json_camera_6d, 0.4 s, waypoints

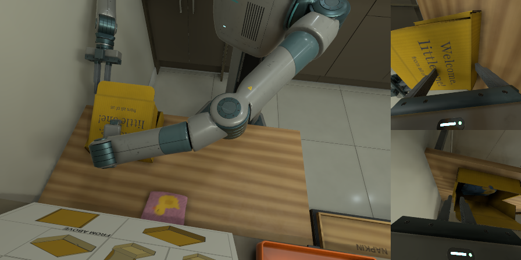R -383 -156 914, -11 99 9, 99 12 -3, 25. L -297 34 845, -23 -10 97, -12 99 7, 120. Base. Camera 835, 1 -52 -85
{"right": {"position": [-0.383, -0.156, 0.914], "rotation": [0.038, -0.084, 0.996, 0.993, 0.117, -0.028], "gripper": 0.025}, "left": {"position": [-0.297, 0.034, 0.845], "rotation": [0.966, 0.099, 0.239, -0.119, 0.990, 0.071], "gripper": 0.120}, "base": [0.000, 0.000, 0.000]}

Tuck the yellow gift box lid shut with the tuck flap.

{"right": {"position": [-0.373, -0.206, 0.919], "rotation": [-0.095, -0.306, 0.947, 0.991, 0.060, 0.119], "gripper": 0.021}, "left": {"position": [-0.296, 0.034, 0.851], "rotation": [0.965, 0.103, 0.241, -0.120, 0.991, 0.056], "gripper": 0.120}, "base": [0.000, 0.000, 0.000]}
